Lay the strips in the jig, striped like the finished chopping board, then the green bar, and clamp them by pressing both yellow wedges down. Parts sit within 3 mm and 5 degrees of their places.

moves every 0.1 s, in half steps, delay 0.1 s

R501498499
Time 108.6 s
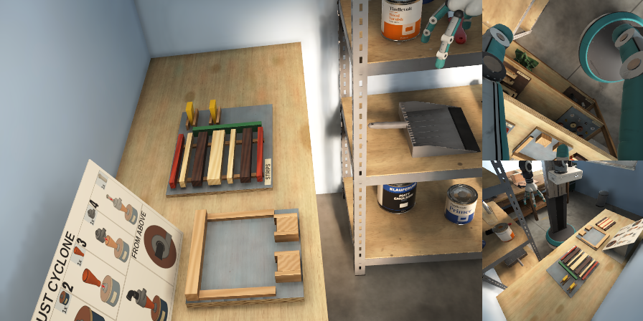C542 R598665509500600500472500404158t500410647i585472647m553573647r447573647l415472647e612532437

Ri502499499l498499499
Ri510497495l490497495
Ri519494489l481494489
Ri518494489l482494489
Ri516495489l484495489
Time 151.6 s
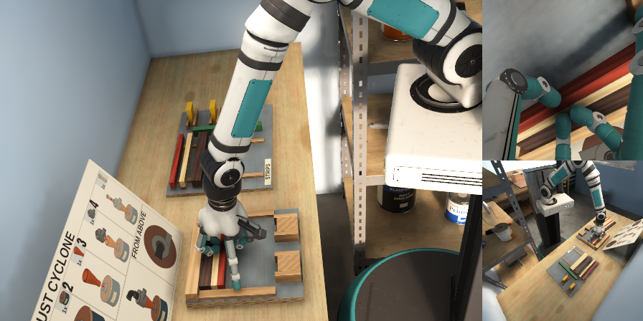C542 R455737443484599501401484502019t500482633i605465636m510514633r490514633l394465635e517589460

Rl497499497
Rm500500499
Ri503499497l499500499
Rl497499497
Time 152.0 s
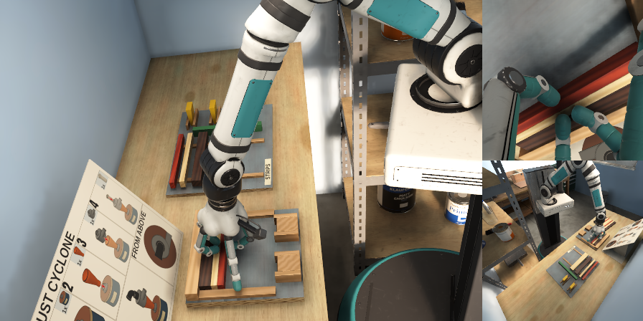C542 R455737443484599501401484502020t500482633i610464632m510515633r490515633l390464632e517589460

R501494502t500499500m501501500r499501500
R501474508t500495499m503504500r497504499
R500454522499500498500t500492499m505506500r495507499
R497462555499500496500t500490500m506508500r494508500
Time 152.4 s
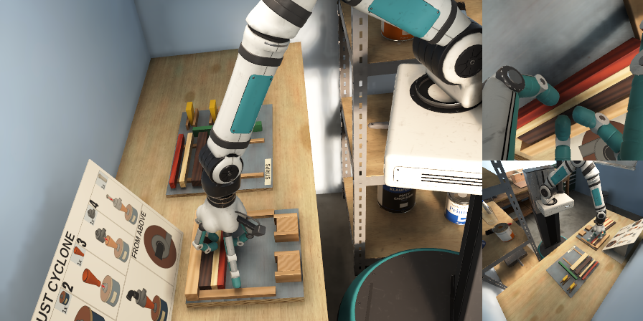C542 R454734444484599501401484502025t500479633i612463630m512517632r488516632l389464631e518588460

R493482588498500494500
R489494602500500494500
R489496602500500494500t500499500
R491498602500502494500r499501500
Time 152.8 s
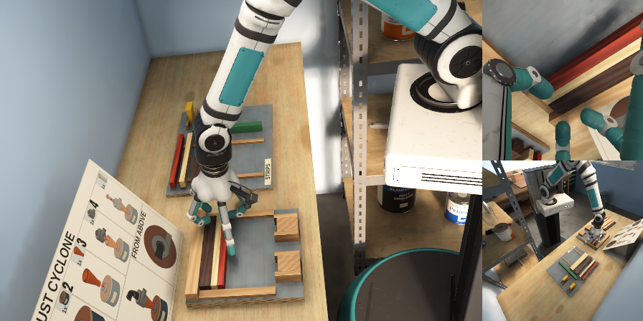C542 R452730463489599500401489502042t500470633i612463630m517523632r483523633l389464631e519585470

R491498602502502495500
R491498602502500495500
R489498602500500496500
R490498604500502494500
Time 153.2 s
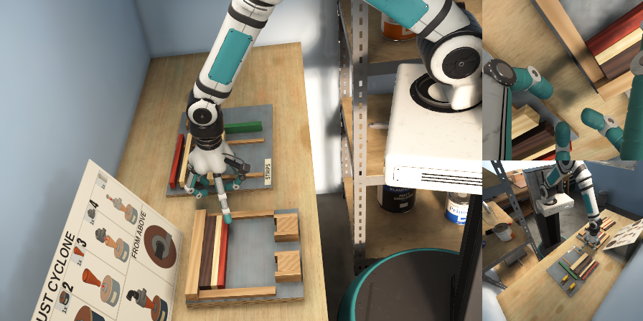C542 R449730488493600499400493503043t500470633i612463630m517524632r483524633l389464631e516587485

R491498602502502493500
R491498602502500495500
R492498597500500496500
R494500581500500496500
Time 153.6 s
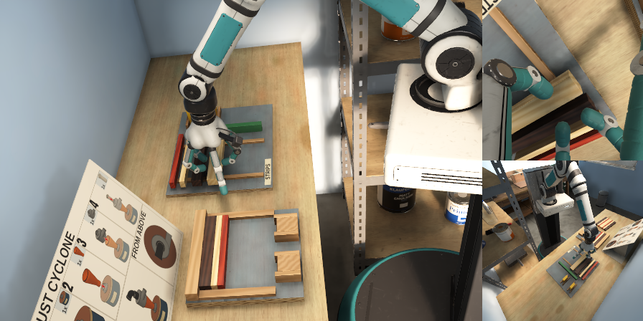C542 R447730511498600499400498503043t500470633i612463630m517524632r483524633l389464631e514591496

R495498562501500497500
R497498533
hold
hold
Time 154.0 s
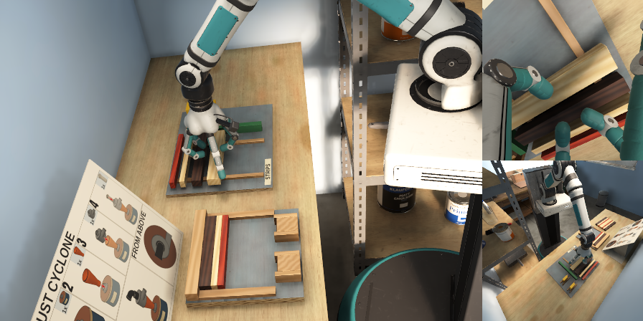C542 R446730519500600499400500503043t500470633i612463630m517524632r483524633l389464631e514593500

hold
R502510512
R503522525
R504526528
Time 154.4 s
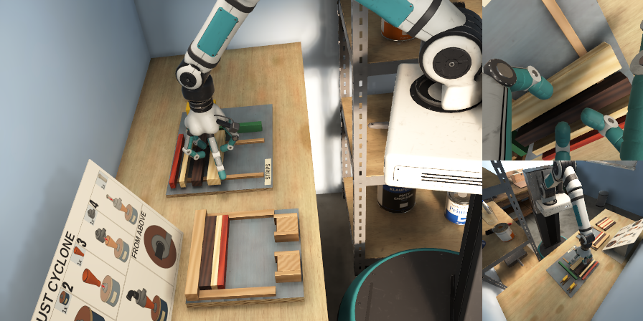C542 R446733522500600500400500503043t500470633i612463630m517524632r483524633l389464631e513595501

R504526526500500500500
R504524518
R503518507
hold
